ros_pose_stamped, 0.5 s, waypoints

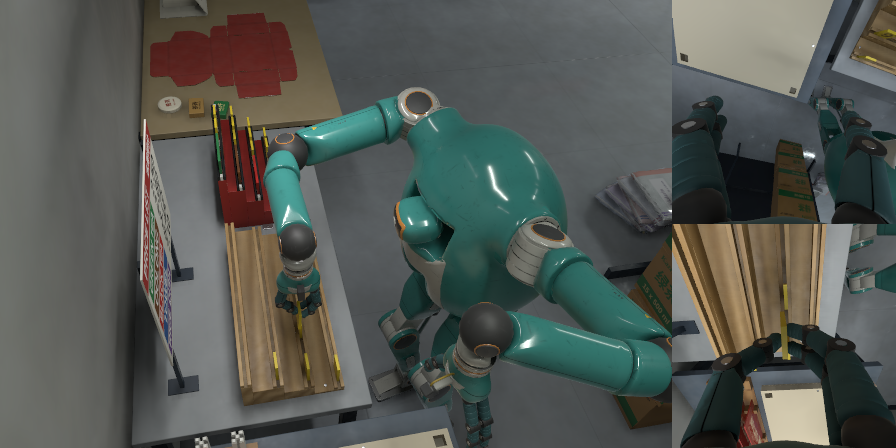R 449 25 968, 0 -1 -100, -97 25 0, 0, tips 0 -9 145, 12 9 146, -12 9 147. L 332 408 1154, 0 0 -100, 0 -100 0, 126, tips 0 75 145, 12 -74 147, -12 -74 147. Base. Camera 717 689 2083, -30 -58 -76, -90 42 4
right_pose: {position: {x: 0.4495, y: 0.0249, z: 0.9684}, orientation: {x: 0.611, y: -0.792, z: 0.001, w: 0.004}}
right_gripper: {position: 0.0005}
right_thumb: {thumb_x: 0.0000, thumb_y: -0.0089, thumb_z: 0.1449}
right_index: {index_x: 0.0115, index_y: 0.0088, index_z: 0.1461}
right_middle: {middle_x: -0.0115, middle_y: 0.0086, middle_z: 0.1466}
left_pose: {position: {x: 0.3320, y: 0.4076, z: 1.1541}, orientation: {x: 1.000, y: 0.000, z: 0.002, w: 0.001}}
left_gripper: {position: 0.1261}
left_thumb: {thumb_x: 0.0000, thumb_y: 0.0751, thumb_z: 0.1454}
left_index: {index_x: 0.0115, index_y: -0.0741, index_z: 0.1465}
left_middle: {middle_x: -0.0115, middle_y: -0.0741, middle_z: 0.1465}
base: {forward: 0.0000, left: 0.0000, turn_left: 0.000}

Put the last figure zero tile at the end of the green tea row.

right_pose: {position: {x: 0.4425, y: -0.1614, z: 1.0247}, orientation: {x: 0.611, y: -0.792, z: 0.000, w: 0.005}}
right_gripper: {position: 0.0000}
right_thumb: {thumb_x: 0.0000, thumb_y: 0.0060, thumb_z: 0.1367}
right_index: {index_x: 0.0115, index_y: -0.0035, index_z: 0.1407}
right_middle: {middle_x: -0.0115, middle_y: -0.0051, middle_z: 0.1407}
left_pose: {position: {x: 0.3316, y: 0.4072, z: 1.1546}, orientation: {x: 1.000, y: 0.000, z: 0.002, w: 0.000}}
base: {forward: -0.0002, left: 0.0000, turn_left: 0.000}
